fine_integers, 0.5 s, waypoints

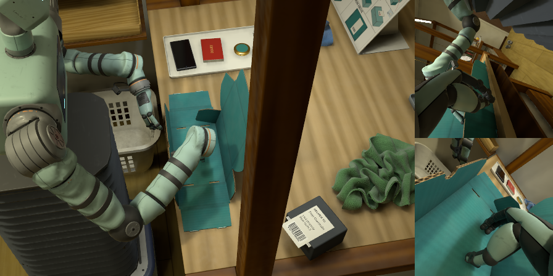R 433 -33 815, 10 0 -100, 15 99 1, 48, tips 13 9 104, 17 69 105, 3 70 105. L 305 63 839, 36 -28 -89, -3 95 -31, 0, tips 9 -43 102, 21 -38 102, 1 -47 107. Base. Camera 309 -953 2082, 9 60 -79, 99 -17 -1
43340,-3348,81525,2232,30365,41,4817,1343,861,10447,1738,6921,10527,318,6955,10496,30479,6349,83941,-1168,27484,-4229,0,921,-4253,10204,2069,-3777,10186,136,-4704,10676,0,0,0

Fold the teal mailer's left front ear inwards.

43340,-3405,80626,2306,30353,86,4820,1709,969,10533,1753,7159,10528,320,6972,10499,34372,12667,82157,-707,27210,-6174,5,837,-3892,10364,2015,-3951,10299,189,-4537,10601,-6,4,-2
